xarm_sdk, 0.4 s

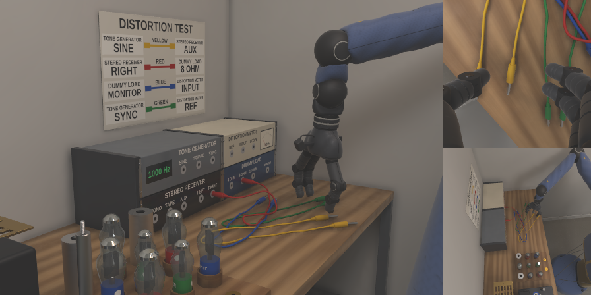R 629 -406 64, 11 -3 -99, 95 -30 11, 76, tips 0 -50 177, 15 48 178, -15 49 178. Base. Camera -6 528 403, 71 -68 -19, -69 -72 0
arm.set_servo_cartesian([629.1, -405.9, 64.0, 173.6, -0.2, 72.3])
arm.set_gripper_position(422)
arm.move_thumb(0.0, -49.7, 176.7)
arm.move_index(15.2, 48.5, 178.3)
arm.move_middle(-15.2, 48.5, 178.5)
base.move(0.0, 0.0, 0.0)

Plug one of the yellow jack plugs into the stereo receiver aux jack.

arm.set_servo_cartesian([614.6, -406.0, 69.3, 175.0, -0.1, 72.8])
arm.set_gripper_position(266)
arm.move_thumb(0.0, -34.9, 159.4)
arm.move_index(15.2, 32.9, 160.0)
arm.move_middle(-15.2, 32.9, 160.1)
base.move(0.1, 0.0, 0.0)
